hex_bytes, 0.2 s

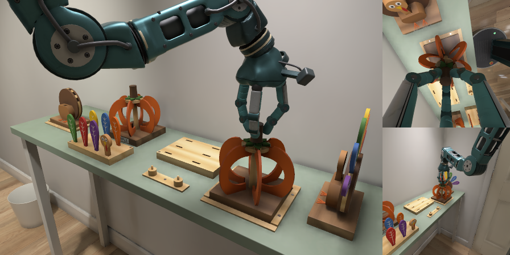R 133 215 527, 0 100 0, -99 0 -12, 21, tips 0 -19 154, 15 9 153, -16 9 154. Base. Camera 381, 0 37 93, 100 1 0

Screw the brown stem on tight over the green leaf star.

7FF7FC7FD7FF808859F628008027DC7A77D47C98427D37C6800800800
